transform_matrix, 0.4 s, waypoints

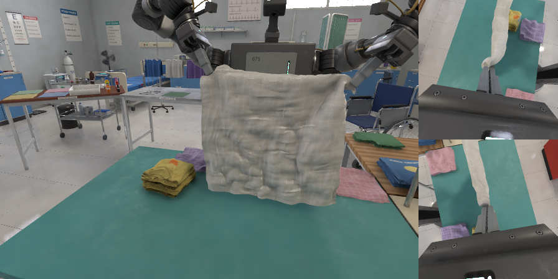R 580 -188 1213, 20 47 -86, 98 -12 16, 2. L 607 181 1197, 11 -61 -78, -99 2 -16, 2. Base. Camera 1242 -55 1277, -91 -18 -37, -19 98 0
right matrix: 0.025 0.979 0.201 0.580 0.872 -0.120 0.474 -0.188 0.488 0.163 -0.857 1.213; gripper: 0.002
left matrix: -0.115 -0.987 0.110 0.607 -0.791 0.024 -0.611 0.181 0.600 -0.158 -0.784 1.197; gripper: 0.002
base: 0.000 0.000 0.000

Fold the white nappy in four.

right matrix: 0.012 0.958 0.288 0.617 0.891 -0.141 0.432 -0.192 0.455 0.251 -0.854 1.199; gripper: 0.000
left matrix: -0.136 -0.968 0.208 0.645 -0.832 -0.002 -0.555 0.176 0.538 -0.249 -0.806 1.175; gripper: 0.000
